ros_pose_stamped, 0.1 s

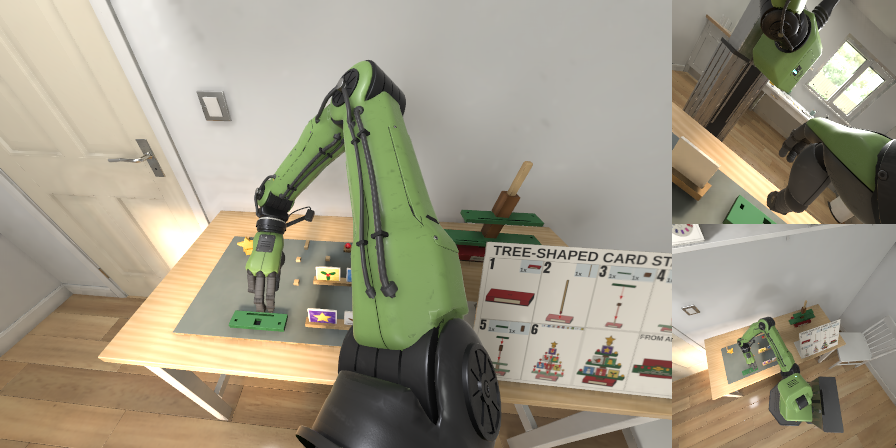R 358 -253 135, -7 31 -95, -46 83 31, 51, tips 15 14 124, 24 80 125, 7 80 126, -10 40 66. Base. Head -60 39. Camera 92 -75 568, 39 -68 -63, -87 -50 0
pose: {position: {x: 0.3580, y: -0.2531, z: 0.1354}, orientation: {x: -0.241, y: 0.957, z: 0.160, w: 0.002}}
gripper: {position: 0.0510}
thumb: {thumb_x: 0.0150, thumb_y: 0.0139, thumb_z: 0.1243}
index: {index_x: 0.0235, index_y: 0.0797, index_z: 0.1252}
middle: {middle_x: 0.0068, middle_y: 0.0801, middle_z: 0.1256}
ring: {ring_x: -0.0098, ring_y: 0.0402, ring_z: 0.0660}
base: {forward: 0.0000, left: 0.0000, turn_left: 0.000}
head: {pan: -1.053, tilt: 0.677}

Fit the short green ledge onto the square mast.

pose: {position: {x: 0.3584, y: -0.2534, z: 0.1274}, orientation: {x: -0.238, y: 0.960, z: 0.150, w: -0.004}}
gripper: {position: 0.0516}
index: {index_x: 0.0235, index_y: 0.0799, index_z: 0.1252}
ring: {ring_x: -0.0099, ring_y: 0.0402, ring_z: 0.0661}
base: {forward: -0.0001, left: 0.0000, turn_left: 0.000}
head: {pan: -1.051, tilt: 0.677}
